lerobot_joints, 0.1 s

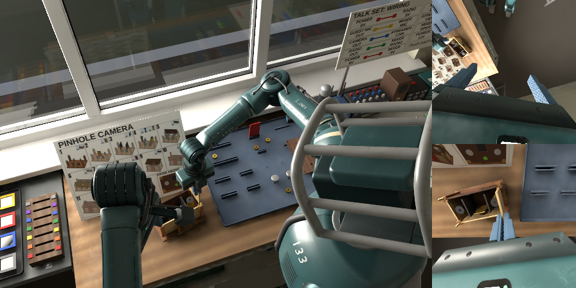R joints 79 51 -102 101 -101 71 94, 445 -249 144, 1 0 -100, -67 -74 0, 3. L joints 122 34 -79 93 -60 115 -112, 390 146 566, 0 0 -100, 0 100 0, 110. Torso joints 499. Base. Camera 171 393 1226, 19 -60 -77, -96 -28 -2
{"right_j1.pos": 79.5, "right_j2.pos": 51.4, "right_j3.pos": -102.3, "right_j4.pos": 100.8, "right_j5.pos": -101.2, "right_j6.pos": 71.2, "right_j7.pos": 94.3, "right_grip.pos": 3, "left_j1.pos": 121.6, "left_j2.pos": 34.4, "left_j3.pos": -79.1, "left_j4.pos": 93.1, "left_j5.pos": -59.7, "left_j6.pos": 115.2, "left_j7.pos": -111.7, "left_grip.pos": 100, "t1.pos": 499.1, "forward.pos": 0.0, "left.pos": 0.0, "turn_left.pos": 0.0}

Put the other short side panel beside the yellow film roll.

{"right_j1.pos": 78.6, "right_j2.pos": 51.1, "right_j3.pos": -102.5, "right_j4.pos": 100.1, "right_j5.pos": -101.8, "right_j6.pos": 70.3, "right_j7.pos": 94.2, "right_grip.pos": 0, "left_j1.pos": 121.6, "left_j2.pos": 34.4, "left_j3.pos": -79.2, "left_j4.pos": 93.1, "left_j5.pos": -59.7, "left_j6.pos": 115.3, "left_j7.pos": -111.7, "left_grip.pos": 100, "t1.pos": 499.0, "forward.pos": 0.2, "left.pos": 0.0, "turn_left.pos": 0.0}
